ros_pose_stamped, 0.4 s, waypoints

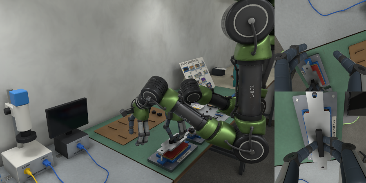R 334 149 87, -4 1 -100, -100 -1 4, 8, tips 0 -13 145, 12 12 146, -12 12 147. L 404 326 142, 15 7 -99, 92 -38 11, 62, tips 0 41 146, 12 -39 146, -12 -39 147. Base. Camera -114 898 569, 63 -71 -30, -75 -66 -1
right_pose: {position: {x: 0.3340, y: 0.1491, z: 0.0871}, orientation: {x: 0.711, y: -0.703, z: -0.019, w: 0.010}}
right_gripper: {position: 0.0079}
right_thumb: {thumb_x: 0.0000, thumb_y: -0.0127, thumb_z: 0.1446}
right_index: {index_x: 0.0115, index_y: 0.0122, index_z: 0.1464}
right_middle: {middle_x: -0.0115, middle_y: 0.0123, middle_z: 0.1467}
left_pose: {position: {x: 0.4038, y: 0.3261, z: 0.1417}, orientation: {x: 0.826, y: 0.558, z: 0.079, w: 0.013}}
left_gripper: {position: 0.0624}
left_thumb: {thumb_x: 0.0000, thumb_y: 0.0406, thumb_z: 0.1455}
left_index: {index_x: 0.0115, index_y: -0.0391, index_z: 0.1465}
left_middle: {middle_x: -0.0115, middle_y: -0.0387, middle_z: 0.1466}
base: {forward: 0.0000, left: 0.0000, turn_left: 0.000}

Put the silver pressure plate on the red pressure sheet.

right_pose: {position: {x: 0.3342, y: 0.1491, z: 0.0806}, orientation: {x: 0.711, y: -0.703, z: -0.020, w: 0.011}}
right_gripper: {position: 0.0000}
right_thumb: {thumb_x: 0.0000, thumb_y: 0.0083, thumb_z: 0.1337}
right_index: {index_x: 0.0115, index_y: -0.0062, index_z: 0.1379}
right_middle: {middle_x: -0.0115, middle_y: -0.0087, middle_z: 0.1367}
left_pose: {position: {x: 0.4039, y: 0.3261, z: 0.1416}, orientation: {x: 0.827, y: 0.557, z: 0.079, w: 0.012}}
left_gripper: {position: 0.0629}
left_thumb: {thumb_x: 0.0000, thumb_y: 0.0407, thumb_z: 0.1454}
left_index: {index_x: 0.0115, index_y: -0.0393, index_z: 0.1465}
left_middle: {middle_x: -0.0115, middle_y: -0.0390, middle_z: 0.1467}
base: {forward: 0.0000, left: -0.0001, turn_left: 0.000}
